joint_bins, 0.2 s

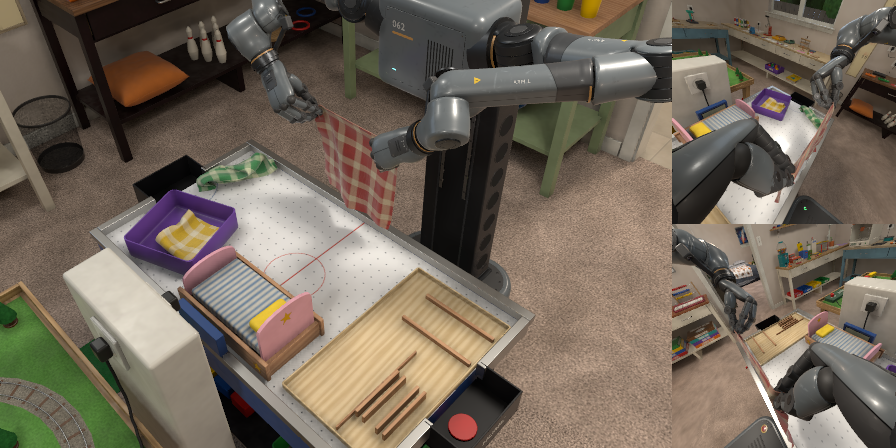R joints 21 98 -11 140 134 -56 25, 349 -122 305, -58 41 -70, 74 62 -26, 0, tips 16 39 124, 24 51 125, 6 48 125, -13 48 121. L joints 85 103 -77 143 138 -47 20, 351 104 305, -57 -40 -71, -74 63 24, 0, tips 15 -39 124, 24 -50 125, 6 -50 126, -13 -48 121. Torso joints 630. Base. Camera 1137 750 1070, -50 -52 -69, -70 72 -4

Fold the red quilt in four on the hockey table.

128 128 128 128 128 128 128 0 128 128 128 128 128 128 128 128 128 128 128 128 128 128 128 128 128 128 128 0 128 128 128 128 128 128 128 128 128 128 128 128 128 128 128 128
